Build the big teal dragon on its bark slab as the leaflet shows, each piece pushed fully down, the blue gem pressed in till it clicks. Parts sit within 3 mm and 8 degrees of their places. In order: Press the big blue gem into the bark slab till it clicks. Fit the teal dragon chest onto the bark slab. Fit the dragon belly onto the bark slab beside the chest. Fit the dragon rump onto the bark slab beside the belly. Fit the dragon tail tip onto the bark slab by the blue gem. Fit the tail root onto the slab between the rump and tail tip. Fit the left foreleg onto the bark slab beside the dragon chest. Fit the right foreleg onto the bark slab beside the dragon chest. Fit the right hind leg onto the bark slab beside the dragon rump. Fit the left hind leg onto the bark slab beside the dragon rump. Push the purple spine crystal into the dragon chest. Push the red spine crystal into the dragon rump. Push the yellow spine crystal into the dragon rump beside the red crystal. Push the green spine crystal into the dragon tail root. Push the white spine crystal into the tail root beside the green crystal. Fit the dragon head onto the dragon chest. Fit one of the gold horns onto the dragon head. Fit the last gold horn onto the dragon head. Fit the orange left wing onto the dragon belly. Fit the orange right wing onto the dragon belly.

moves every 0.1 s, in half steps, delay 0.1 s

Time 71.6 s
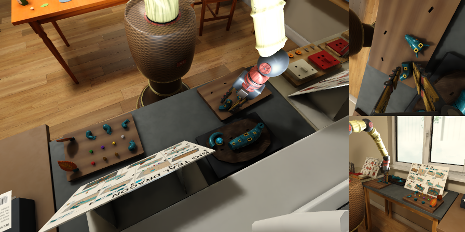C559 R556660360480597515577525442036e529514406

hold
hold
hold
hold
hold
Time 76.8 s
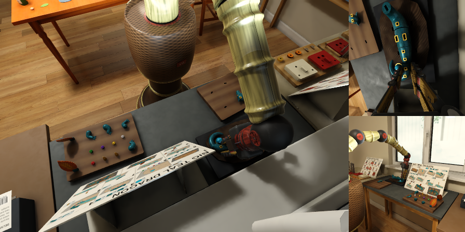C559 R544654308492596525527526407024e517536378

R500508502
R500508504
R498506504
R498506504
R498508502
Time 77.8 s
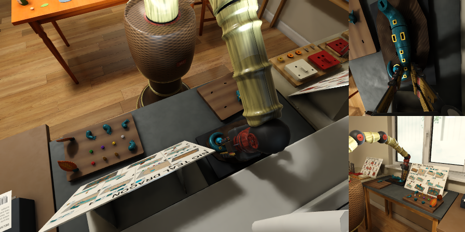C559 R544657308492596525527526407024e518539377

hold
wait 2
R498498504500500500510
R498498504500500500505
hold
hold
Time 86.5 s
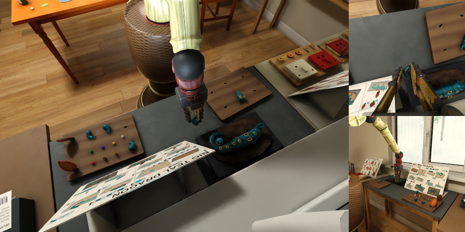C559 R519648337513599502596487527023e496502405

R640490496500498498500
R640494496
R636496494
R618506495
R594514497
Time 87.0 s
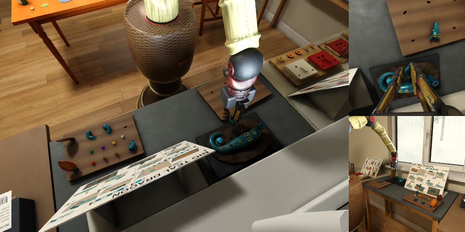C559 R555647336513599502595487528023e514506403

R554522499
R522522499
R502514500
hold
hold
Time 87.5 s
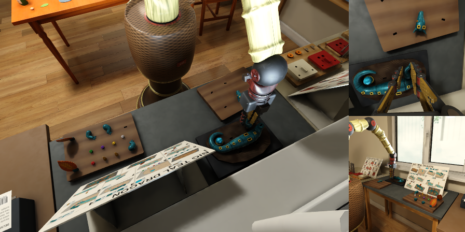C559 R568652335514599502595486528023e521512401

hold
hold
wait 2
R496496500
hold
hold
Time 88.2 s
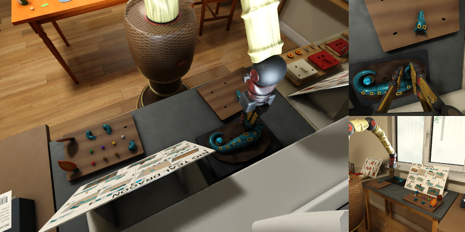C559 R568652335514599502595486528023e521512401

hold
R498498502
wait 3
R498496500
R502498498500498500500
R504500496
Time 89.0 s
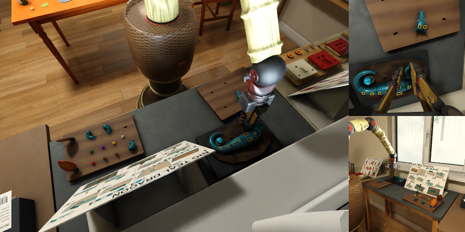C559 R568653335514599502595486528023e521512401

R504504496
R500506500
R498506502
R498506502
R498508500
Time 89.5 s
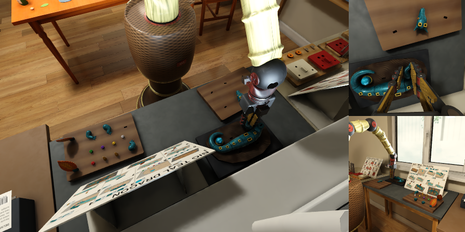C559 R569655334514599502595486529023e522513400

R498508500
R498510502
R498508502
R498508502
R498508502
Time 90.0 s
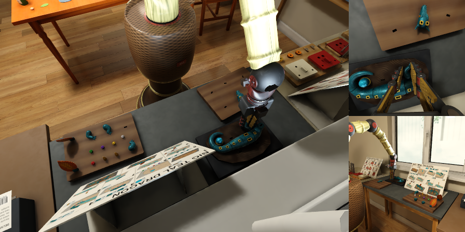C559 R569657334514599502595486529023e523515399

R498514502
R498498500500500500500
hold
hold
R498498502
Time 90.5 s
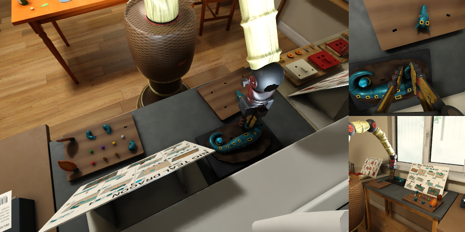C559 R569657334514599502595486529023e523515399

hold
hold
R498498502500500500510
R498498504500500500509
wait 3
R498498500
R498496500
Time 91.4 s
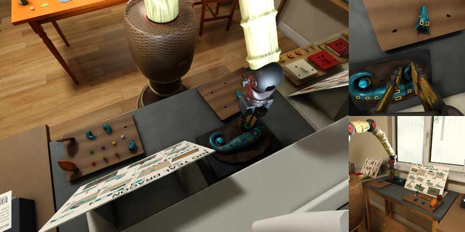C559 R569657334514599502595486529031e523515399

R496480500
R492460500
R478422497
R460394498500500500504
R432386496500498500500
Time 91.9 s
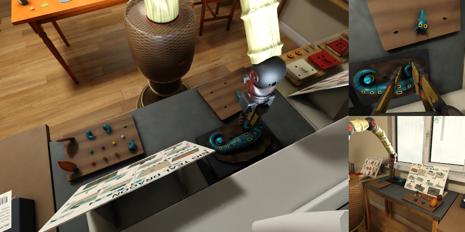C559 R567650334514599502595486529032e520510401

R402404495
R377436493502498500500
R363466494502496502500
R355488494502494502500
R355494494
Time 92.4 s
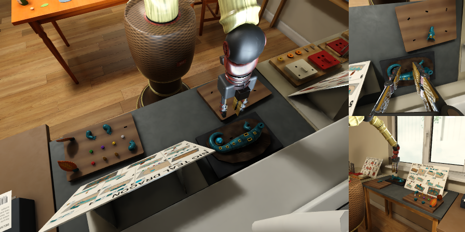C559 R542630333515599502594485531036e505497409

R353496494500494502500
R354498496500494502500
R355500494500492502500
R355498492502492504500
R355500490502490504500
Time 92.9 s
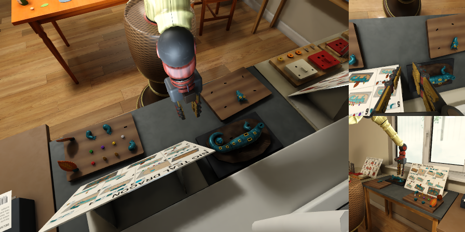C559 R506630331515599503592485535036e488494409

R355498490500490504500
R355498492500492504500
R355498492500492504500
R355498492500492502500
R357498490500492502500
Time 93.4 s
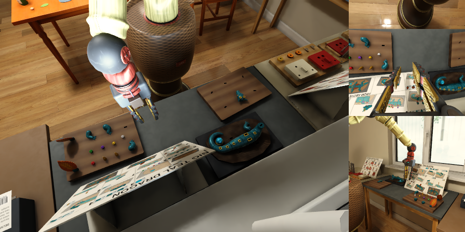C559 R470630328513599505589486542036e473497406

R357498490500494502500
R357500490500494504500
R355504490500494504500
R357512490
R371540493500496502500
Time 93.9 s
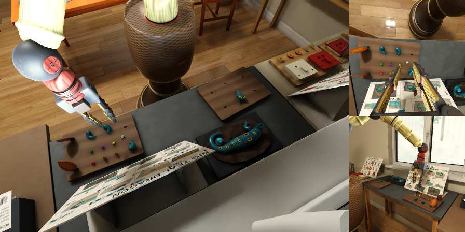C559 R434630325513599506587486548036e456503402

R391572494
R428594498
R460594500
R484572503
R494548502
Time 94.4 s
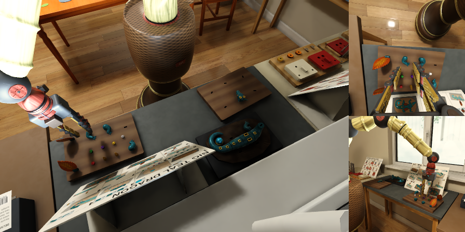C559 R410648323513599507586485549036e442518394

R498520500
hold
R500498502
hold
hold
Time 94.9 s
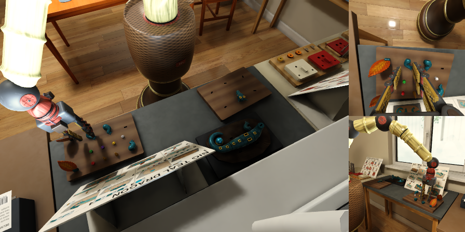C559 R409654323512599507586486549036e440522392

hold
hold
R502496504
R504496504
hold
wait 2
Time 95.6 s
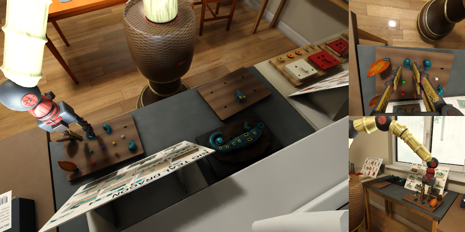C559 R410655323512599507586487549036e441522392

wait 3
R502508506
R502518508
R504524508
R502518506
R502510504
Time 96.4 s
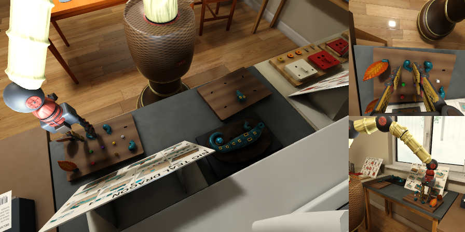C559 R410659324512599507586486549036e440524391

hold
hold
R500496502500500500482
hold
hold
R502498504
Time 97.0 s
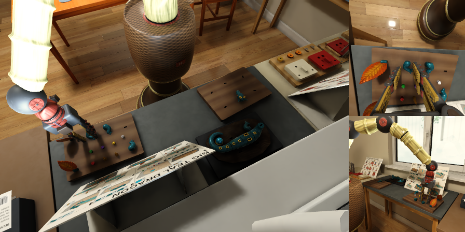C559 R410660324512599507586486549036e440524391

hold
hold
R500496502
hold
R500494502498500500494
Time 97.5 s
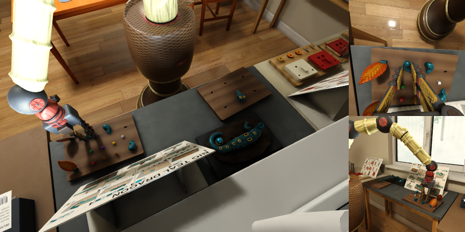C559 R411660324512599507586486549023e440524391

R500490502
R500484502
R500476502
R500472502
R500478504
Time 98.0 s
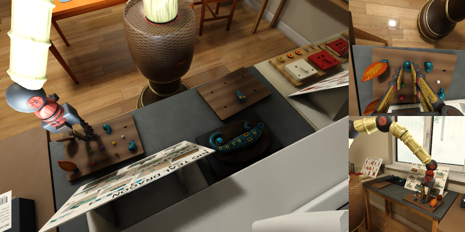C559 R410658324512599506586487549023e441523392

hold
hold
hold
hold
R504478502
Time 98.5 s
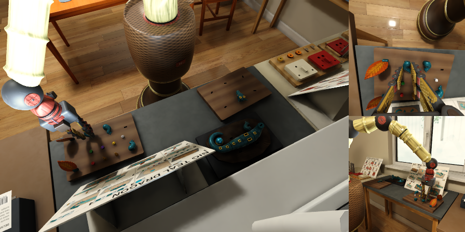C559 R410656324512599506586487549023e441521393

R510456503
R533428508
R563416515
R597428519
R619454521502500500500
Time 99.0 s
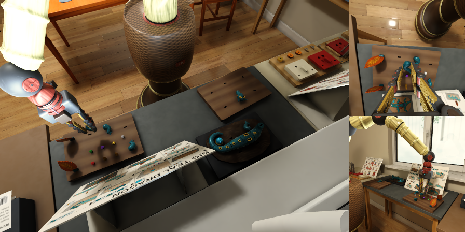C559 R419642326511599505586488549023e446512397

R632478525
R634486525
R634492527502498498500
R634492527
R634492525
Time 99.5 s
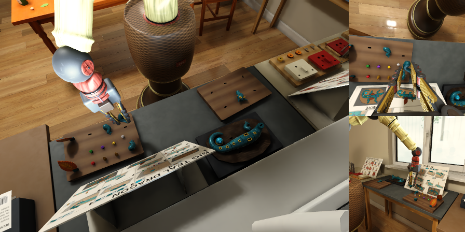C559 R456638332511599507586488550023e467500404

R635492522500498498500
R635492518
R637492514
R637492510500498498500
R636492504
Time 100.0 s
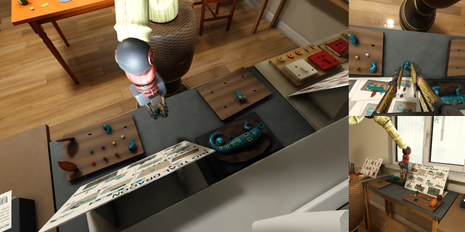C559 R486637335510599507585488551023e479497407

R636494498
R636494492500498498500
R635494484
R635492476
R634492468
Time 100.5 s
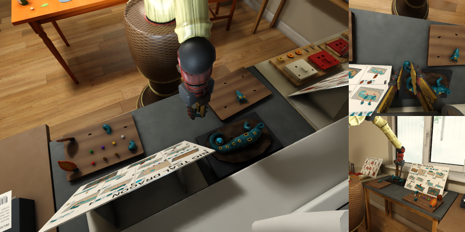C559 R524636333510599507585488552023e498499405

R632494463500498498500
R630494455
R627494449
R625496445
R623502445
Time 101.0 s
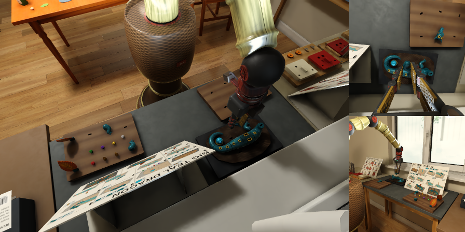C559 R553635323510599508584488553023e511506399

R617522447
R605544452
R574566466
R541572480
R514558491
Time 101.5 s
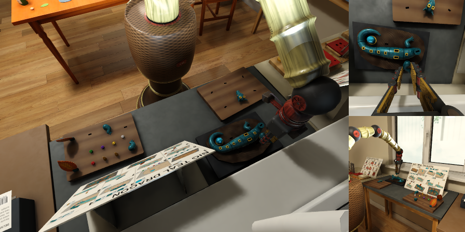C559 R579645311509599508584488553023e527525389

R502534498
R498514500
hold
hold
hold
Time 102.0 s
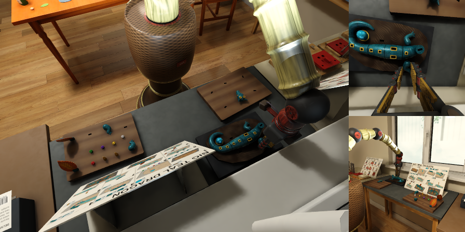C559 R580652311511599507584487553023e529531386

hold
hold
R496496500
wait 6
R498498502500498500500
R496498506502498500500
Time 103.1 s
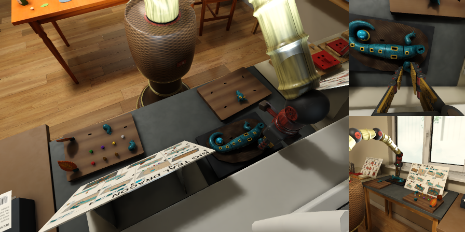C559 R579652310511599507584487553023e529531386

R494502506
R496504504
R498508502
R498508502
R498508502
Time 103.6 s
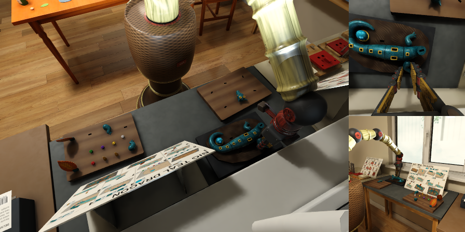C559 R579654311510599508583487553023e529532386

R498508502
R498508502
R498508502
R498508502
R498508502
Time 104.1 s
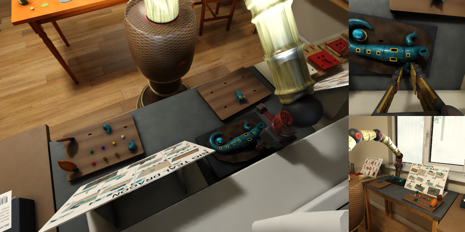C559 R579657311511599508583487553023e529533385

R498512502
R498516500
R500498500
hold
hold
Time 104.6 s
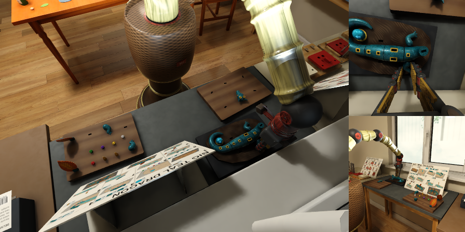C559 R579657311511599509583486553023e529534385

hold
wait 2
R498496502
hold
R498496502500500500500
hold
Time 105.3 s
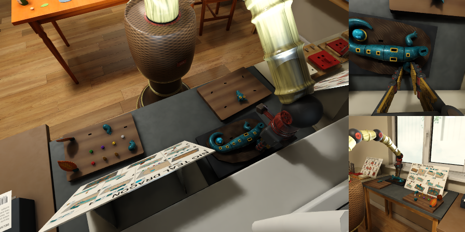C559 R579657311510599508583487553023e529533385

R498496502500500500510
R498498502500500500509
hold
R498500500
hold
hold
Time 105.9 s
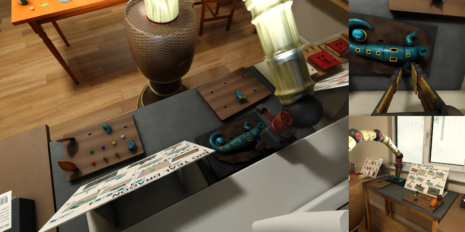C559 R579657311510599509584487553029e529534385

R498492502
R496474500
R488450501500500500506
R466420506
R439408517500506500500
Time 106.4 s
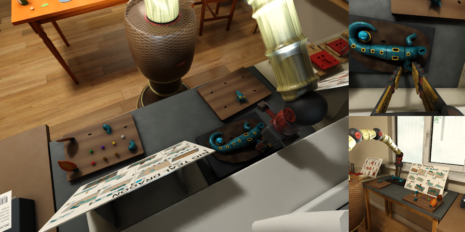C559 R577649311510599509584487553032e527528387

R410420533498520500500
R388450546500536502500
R377476555500548502500
R375490557500558502500
R373496557500568504500
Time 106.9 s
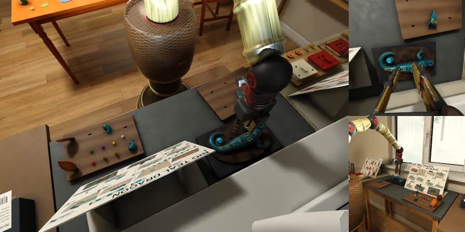C559 R553638321512599504595487530038e514510396

R373496555502576506500
R373496549502588506500
R372498543502596506500
R376498535502602506500
R379498527504604506500
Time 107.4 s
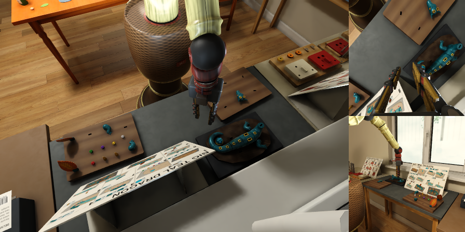C559 R518638334509600496586490450038e496495410

R381496521504604506500
R381496515506604506500
R378496509506604506500
R376498505506604506500
R370498499504602504500
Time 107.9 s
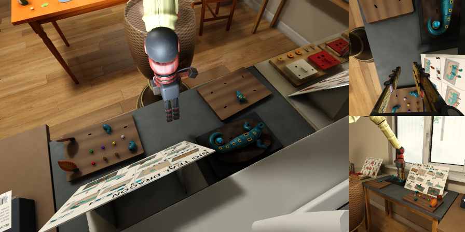C559 R487638337502600496513496401038e484493412

R366496495504596504500
R363496492504588502500
R363496488504576502500
R363498486504566502500
R365504486502554502500
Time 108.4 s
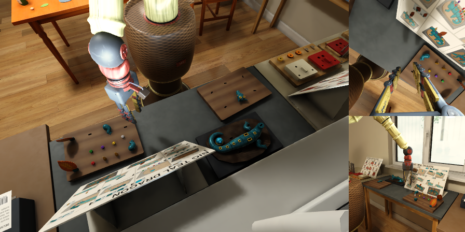C559 R453638335501600499443500418038e469495409

R371522487502544502500
R385542488500534502500
R419562492500520502500
R452566495
R480552497
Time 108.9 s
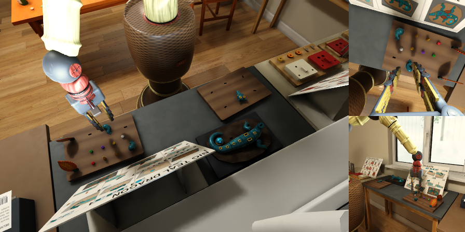C559 R430648332502600501424502435038e456503403

R492530500
R500512502
hold
hold
hold
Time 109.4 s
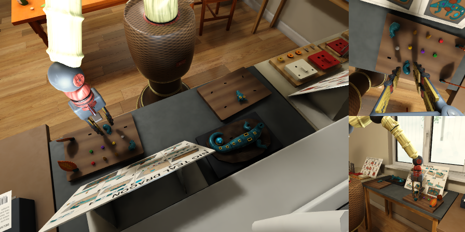C559 R428654332500600500425500434038e454508399

hold
R500496502
R502496502
hold
R502496504
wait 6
R500504504
